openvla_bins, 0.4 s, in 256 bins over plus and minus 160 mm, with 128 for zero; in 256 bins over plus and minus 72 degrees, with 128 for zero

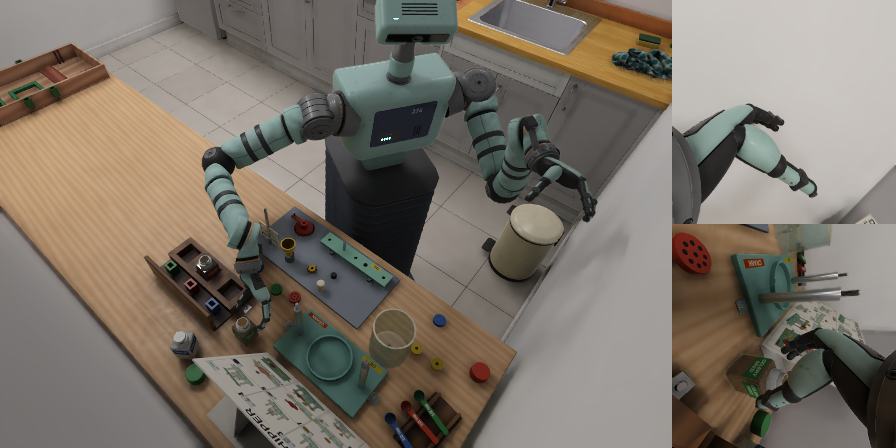R -211 225 1010, -41 85 34, 76 52 -39, 66, tips 13 0 105, 17 79 106, 4 78 105. L 409 -35 754, -48 75 -45, -87 -32 38, 81, tips 13 10 103, 18 -89 104, 3 -89 105. Base. Camera 1896, 2 -63 -78

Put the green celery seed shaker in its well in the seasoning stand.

118 148 135 128 128 128 192 128 128 127 128 128 128 127 128 128 128 128 128 128 128 128 255 128 128 128 128 128 128 128 128 128 128 128 128
